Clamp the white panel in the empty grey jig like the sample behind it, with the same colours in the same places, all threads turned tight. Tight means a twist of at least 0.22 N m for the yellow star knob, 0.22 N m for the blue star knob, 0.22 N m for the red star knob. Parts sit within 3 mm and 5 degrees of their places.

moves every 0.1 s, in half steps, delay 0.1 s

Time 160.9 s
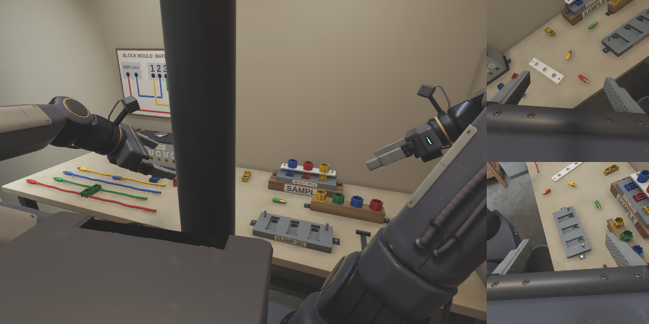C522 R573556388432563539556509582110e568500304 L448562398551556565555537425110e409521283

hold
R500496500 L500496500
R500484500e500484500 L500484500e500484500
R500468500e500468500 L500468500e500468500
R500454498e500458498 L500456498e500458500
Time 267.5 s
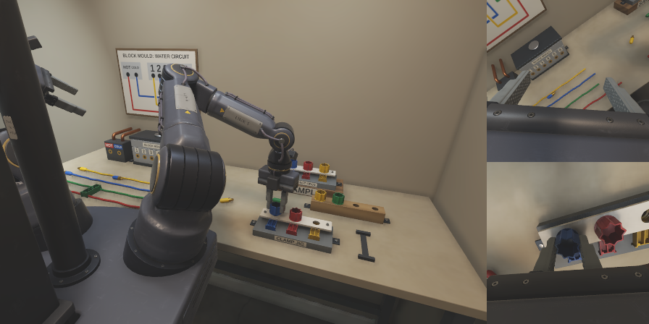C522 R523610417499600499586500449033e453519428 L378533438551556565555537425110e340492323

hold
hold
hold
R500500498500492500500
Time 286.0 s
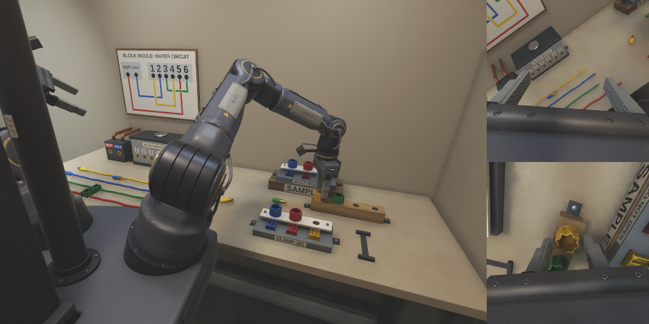C522 R565610441500600500495500600047e496516425 L378533438551557565555537425110e340492323

hold
hold
hold
R498498498500500500460
R498498498500500500460
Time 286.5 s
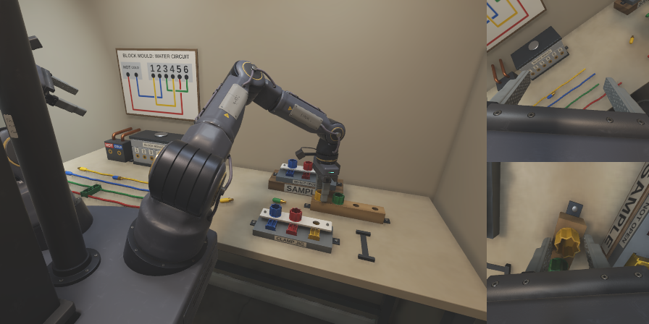C522 R565612442501600500495500600047e496517426 L378533438551557565555537425110e340492323

R500498498500500500460
R500498498500500500460
hold
hold
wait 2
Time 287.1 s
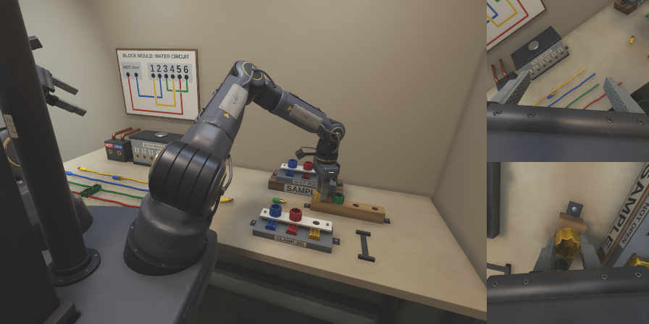C522 R565612442501600500495500600033e496517426 L378533438551557565555537425110e340492323

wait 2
R500466498500492500500e493486495
R497432494500480500500e488464486
R493414481500454500500e485440472
R487416466500428500500e486428460
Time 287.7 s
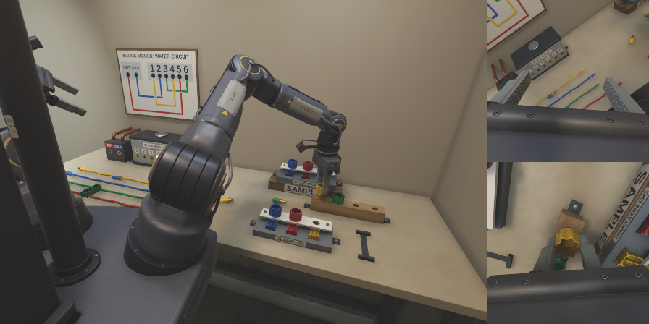C522 R564601440501600500478500598033e494510423 L378533438551557565555537425110e340492323

R482442452500410500500e491428455
R479472443500402500500e497436452
R479492441498400500500e504444451
R477500441500400500500e508448448
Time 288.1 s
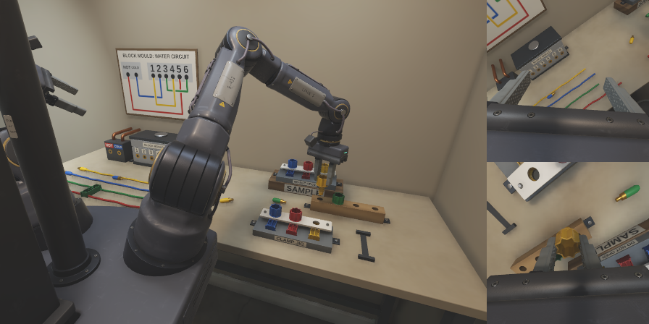C522 R560593429500600501422500562033e494496413 L378533438551557565555537425110e340492323

R476502439500396500500
R476504439500396500500
R479502441500400498500
R479504441500400498500e518462436
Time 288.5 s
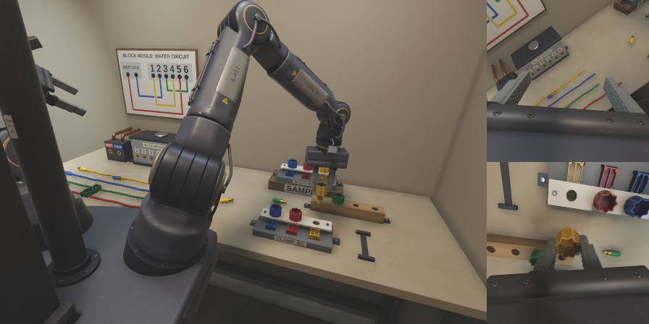C522 R556594419500600501400500502033e496488403 L378533438551557565555537425110e340492323

R479510445500402500500e520472444
R483518456498412500500
R489524471500436500500
R494526487500458500500
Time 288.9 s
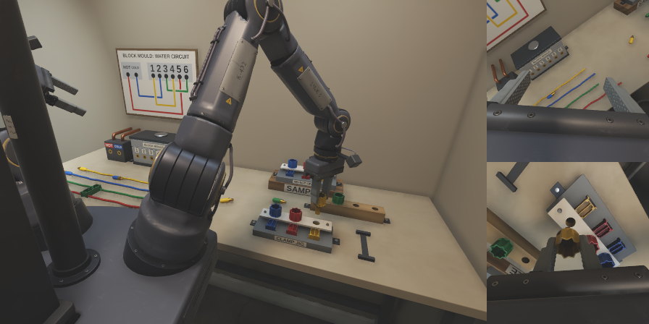C522 R552597408500600501423500436033e502482390 L378533438551556565555537425110e340492323

R497516494500478500500
hold
hold
R500510498
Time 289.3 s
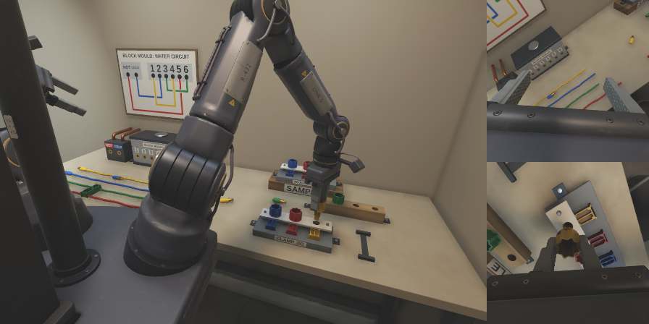C522 R552600407500600500430500429033e503482389 L378533438551556565555537425110e340492323

R500520498500498500500
R500526498500484500500
R502526500500470500500
R500522498500462500500
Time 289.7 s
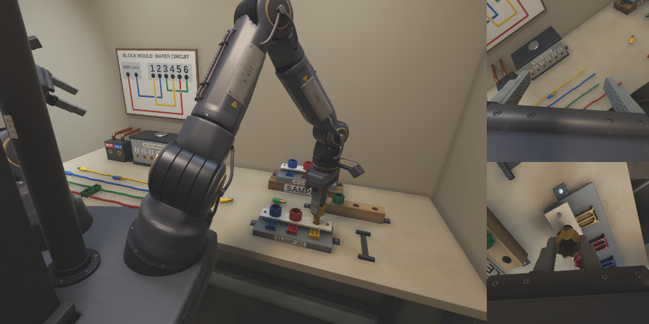C522 R552605407499600500438500422033e507485391 L378533438551556565555537425110e340492323

R500518498500460500500
R498514498500458500500
R500510500500462500500
R500504500500478500500
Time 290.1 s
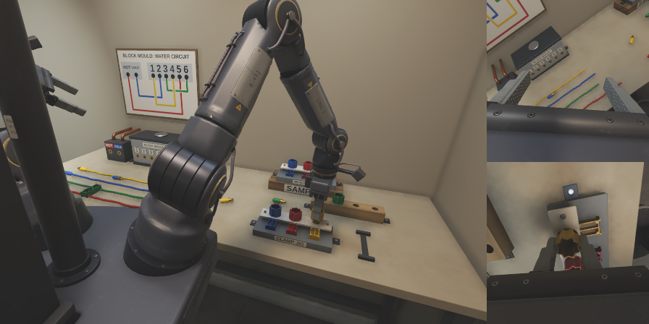C522 R552608407499600500460500408033e510486390 L378533438551556565555537425110e340492323

hold
R500502500500494498500
Re497502507
hold
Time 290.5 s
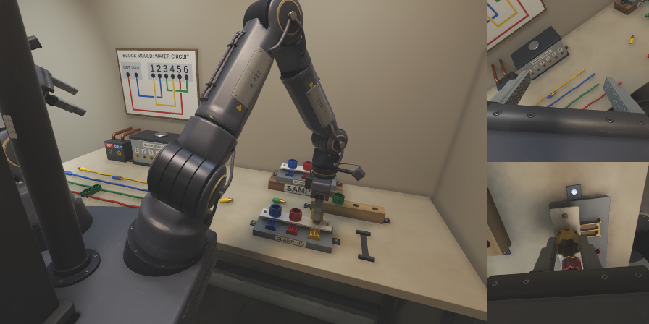C522 R552608407500600500464500407033e510486390 L378533438551556565555537425110e340492323

hold
R500504500500538500500
R500504498500582500500
R500504498500606500500e478512538
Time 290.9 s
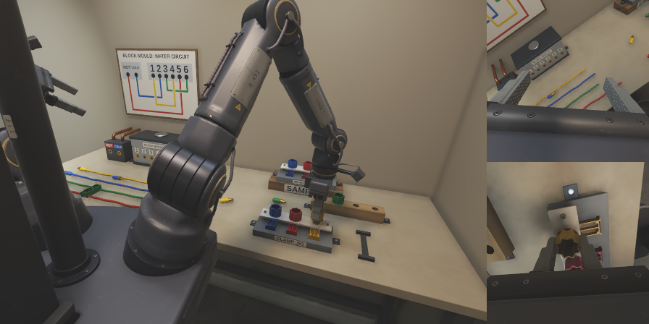C522 R552608407500600500449500414033e509486391 L378533438551556565555537425110e340492323

R500504498498612500500
R500504500498612500500
R500504498500610500500e474520542
R500504498500610500500
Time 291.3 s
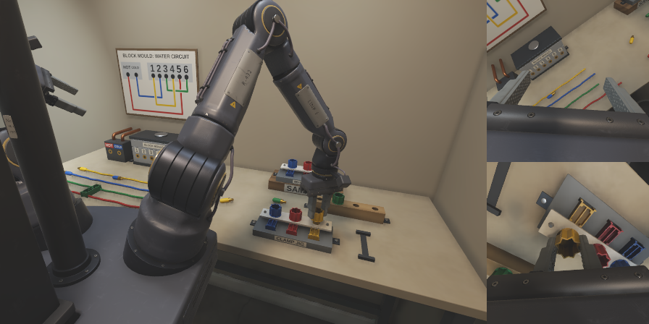C522 R552608407500600500403500475033e505488398 L378533438551556565555537425110e340492323

R500504498498612500500
R500504500498612500500e475526544
R500504500500610500500
R500504500500612500500e473532545
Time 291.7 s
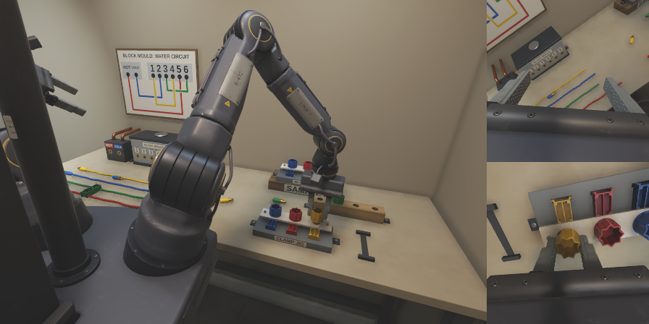C522 R552608407500600500414500551033e499492406 L378533438551556565555537425110e340492323

R500504498500612500500
R500504500498612500500
R500504500500612500500e476538540
R500504500500610500500
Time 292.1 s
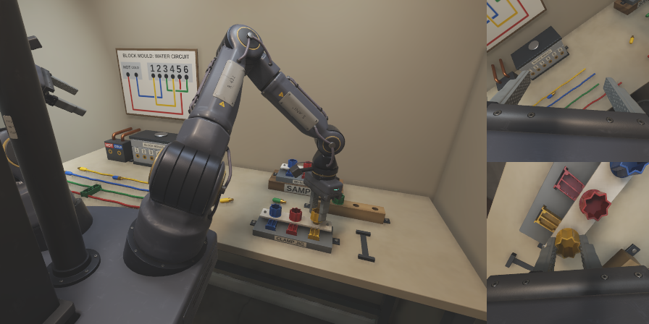C522 R552608407500600500475500597033e494498414 L378533438551556565555537425110e340492323

R500504500500612500500
R500504500500612500500e481540533
R500502500500610500500
R500502500500610500500e484540529
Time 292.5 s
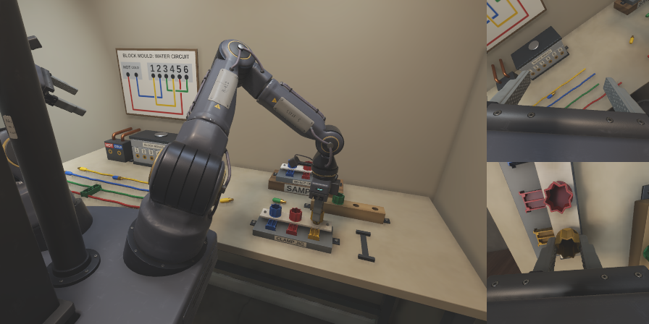C522 R552609407500600500559500581033e489507423 L378533438551556565555537425110e340492323

R500502500500610500500
R500502500500610500500e487536522
R500502500500610500500
R500502500500608500500e489536518
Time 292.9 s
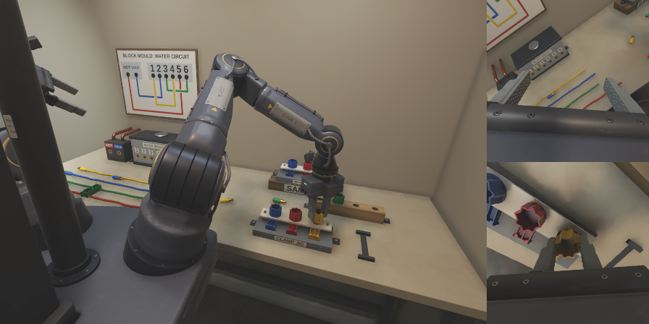C522 R552609407500600500597500525033e487513426 L378533438551557565555537425110e340492323

R500502500500612500500
R500502500500612500500e490532516
R500502500500604500500
R500502500500568500500
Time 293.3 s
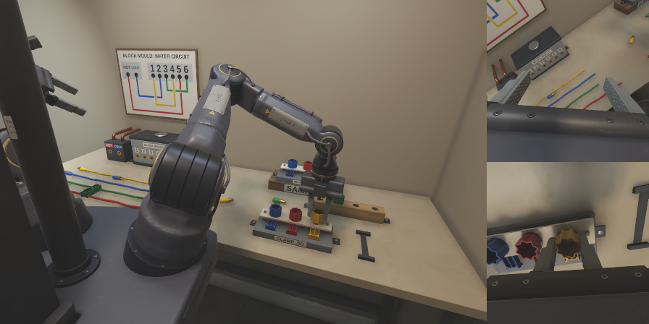C522 R552609407499600500586500450033e485519429 L378533438551556565555537425110e340492323

hold
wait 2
R500502500500502500511
hold
hold
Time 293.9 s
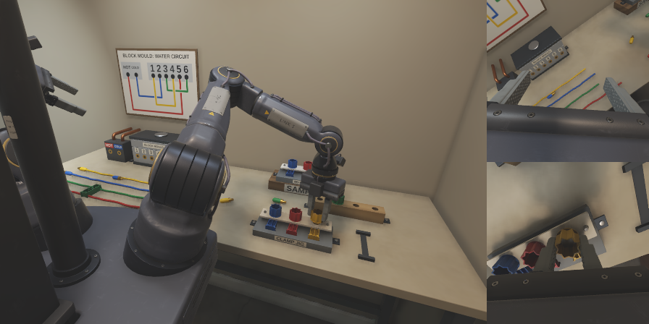C522 R552609407499600499575500434033e484521430 L378533438551556565555537425110e340492323

hold
hold
hold
R500498500502476500500e500498500
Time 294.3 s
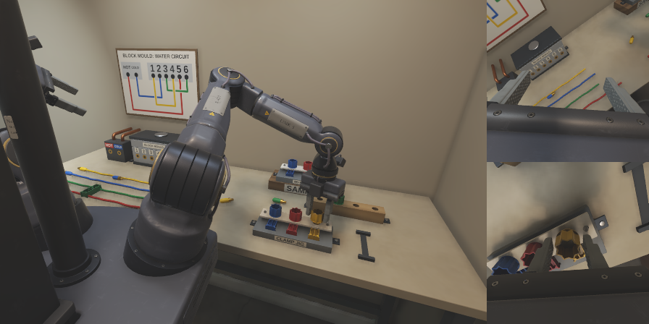C522 R552609407499600500575500434044e484521430 L378533438551557565555537425110e340492323

R500498498502436500500
R500498498500404500500e506478489
R500498498500394500500
R500498500502392500500e508472487
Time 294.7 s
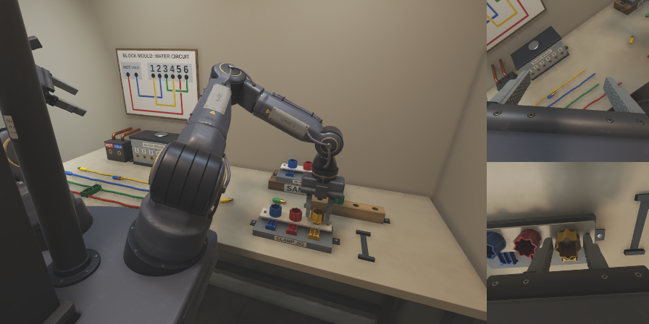C522 R552609407499600500599501488044e485517428 L378533438551557565555537425110e340492323

R500498498502394500500
R500498498500394500500
R500498498500394500500e511470482
R500498498500392500500
